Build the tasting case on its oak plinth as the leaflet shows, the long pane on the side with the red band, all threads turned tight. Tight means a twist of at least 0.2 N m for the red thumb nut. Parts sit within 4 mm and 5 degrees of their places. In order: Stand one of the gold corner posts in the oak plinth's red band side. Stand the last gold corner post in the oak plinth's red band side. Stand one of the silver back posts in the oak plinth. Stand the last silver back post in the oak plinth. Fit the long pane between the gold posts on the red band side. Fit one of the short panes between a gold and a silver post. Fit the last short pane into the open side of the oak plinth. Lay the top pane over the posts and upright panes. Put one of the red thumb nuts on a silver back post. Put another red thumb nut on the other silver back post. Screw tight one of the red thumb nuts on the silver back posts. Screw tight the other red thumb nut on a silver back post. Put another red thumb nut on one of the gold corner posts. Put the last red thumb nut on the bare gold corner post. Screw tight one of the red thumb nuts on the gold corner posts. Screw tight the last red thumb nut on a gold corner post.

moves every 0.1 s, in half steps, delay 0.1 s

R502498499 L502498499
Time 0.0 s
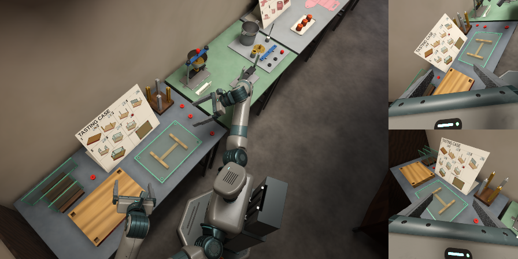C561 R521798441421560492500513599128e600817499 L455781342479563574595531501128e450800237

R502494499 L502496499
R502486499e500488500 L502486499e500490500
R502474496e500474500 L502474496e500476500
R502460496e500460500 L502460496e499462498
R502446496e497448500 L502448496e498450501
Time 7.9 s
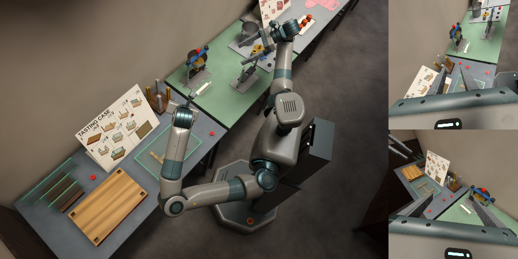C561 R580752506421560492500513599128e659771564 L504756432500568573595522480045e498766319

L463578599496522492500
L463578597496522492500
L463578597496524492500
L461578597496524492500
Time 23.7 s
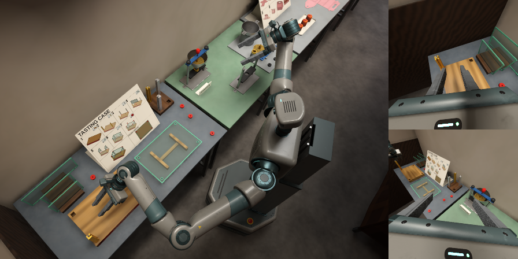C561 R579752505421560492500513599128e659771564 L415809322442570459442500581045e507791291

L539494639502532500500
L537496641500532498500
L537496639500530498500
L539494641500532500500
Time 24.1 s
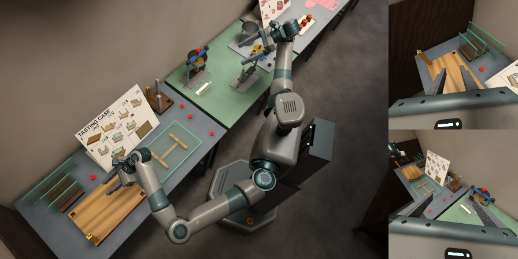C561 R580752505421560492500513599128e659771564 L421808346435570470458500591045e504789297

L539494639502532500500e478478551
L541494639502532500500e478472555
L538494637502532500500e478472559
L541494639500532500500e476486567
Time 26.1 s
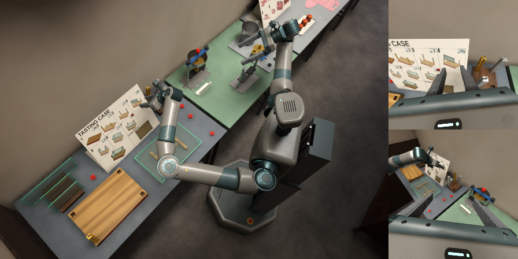C561 R580752506421560492500513599128e658772564 L454804466438571533547500588045e493782362

L538498623502528500500
L529506605502524500500
L515516582502518500500
L502528554
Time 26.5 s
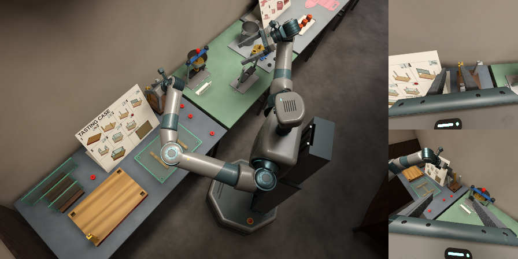C561 R580752506421560492500513599128e659771564 L460804488444571543561500579045e496781377

L493530530
L492522514
L496512504500502502500
hold
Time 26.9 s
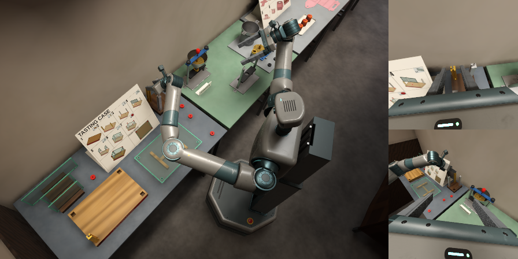C561 R580752506421560492500513599128e658771564 L460809496446571546565500576045e498784382

hold
hold
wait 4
L500498494
hold
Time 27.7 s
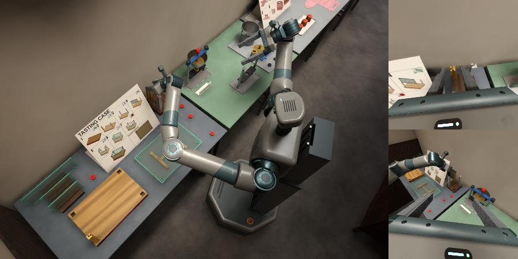C561 R580752506421560492500513599128e658771564 L460810496446570546566500576045e498785382

hold
hold
hold
L492516504
L484534509
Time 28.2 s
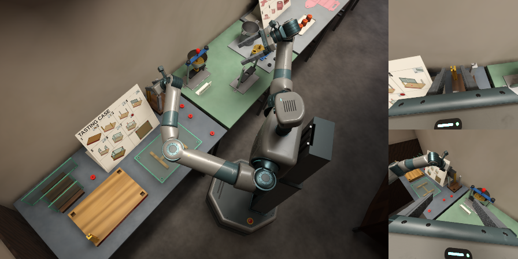C561 R580752506421560492500513599128e658771564 L459810495446570546566500576045e498785382

L478550513
L476550515
L478546515
L482540513
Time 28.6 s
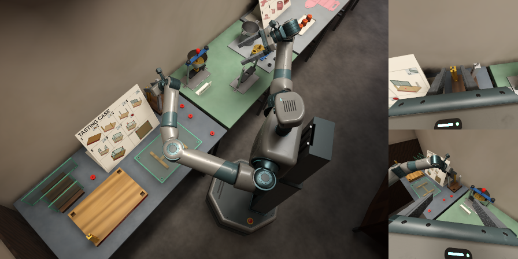C561 R580752506421560492500513599128e658771564 L456817498446571546566500576045e498789384

L486534510
L488532508
L490520506
hold
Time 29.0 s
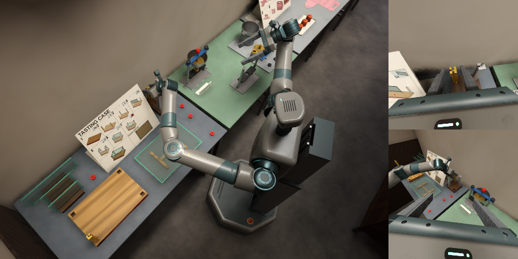C561 R580752506421560492500513599128e658771564 L453824500446571546566500576045e499793386

hold
hold
L502498496500500500460
L502498496500500498460
L502498496500500498460
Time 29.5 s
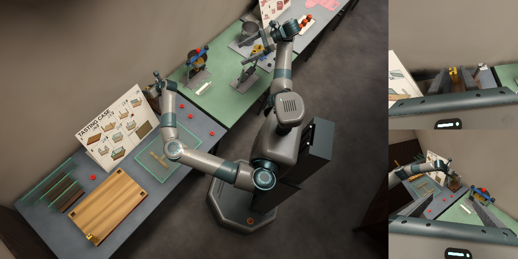C561 R580752506421560492500513599128e658771564 L452825501446570546566500576045e499793386

L502498498500498500481
hold
hold
hold
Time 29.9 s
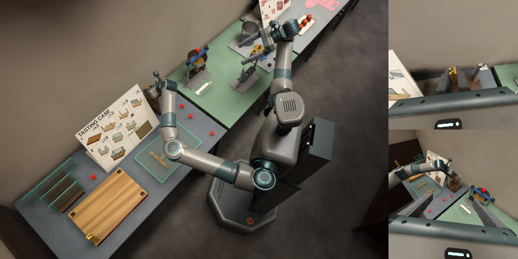C561 R580752506421560492500513599128e658771564 L453825501446571546565500576020e499793387

hold
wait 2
L502470496
L504444498500502500500
L520422499500508500500
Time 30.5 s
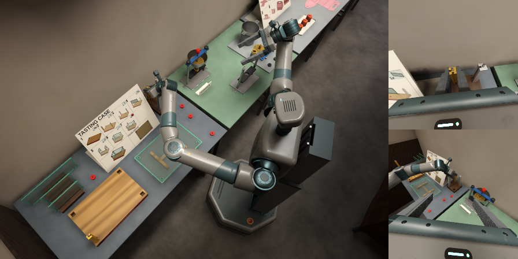C561 R579752506421560492500513599128e658771564 L452824501446571546565500576020e499793387

L544422503500518500500
L574428504502532500500
L596436503502544500500
L608446491500552500500
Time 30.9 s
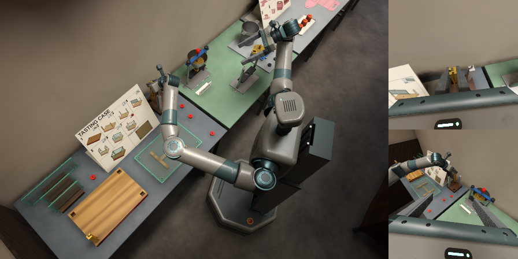C561 R580752506421560492500513599128e658771564 L460811502452571552573500568020e499787385

L611454472500558500500
L602466445500560500500
L585480419500562500500
L557492398500560500500
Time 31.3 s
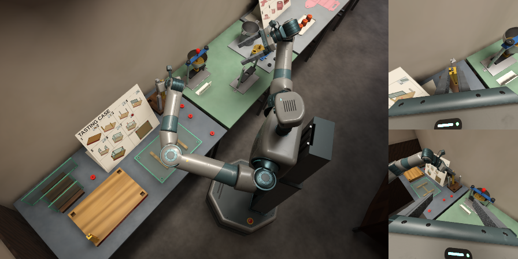C561 R580752506421560492500513599128e658771564 L478804497471571565591501541020e496786375

L528496389500560498500
L500498392500556498500
L481498403500550498500
L475500423500540500500
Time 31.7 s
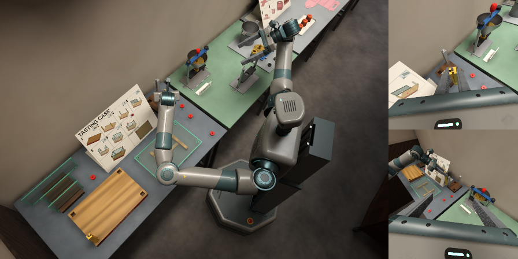C561 R580752505421560492500513599128e659771564 L482804479494571570600500508020e492791356

L478498443502528500500
L489498464500516500500
hold
L500496492500502500500
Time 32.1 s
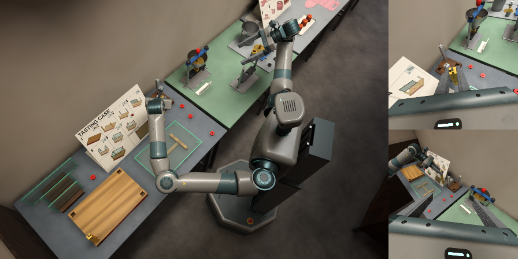C561 R580752506421560492500513599128e659771564 L479804470506571571600500492020e492794348

hold
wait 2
B500502500
L502498498 B498509500
B497518500
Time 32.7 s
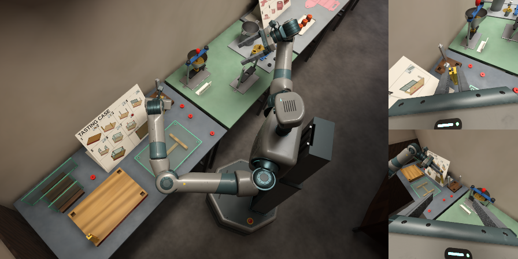C561 R580752506421560492500513599128e659771564 L479804470506571571600500491020e492794348

B495529500
B493538500
B491547500
B490554500
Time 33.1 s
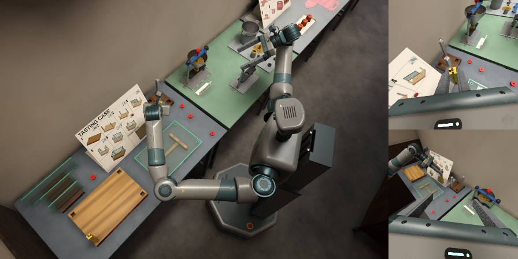C561 R578752495421560492500513599128e656771553 L477804459506571570600500492020e490794336

B489560500
B488564500
B488567500
B487569500
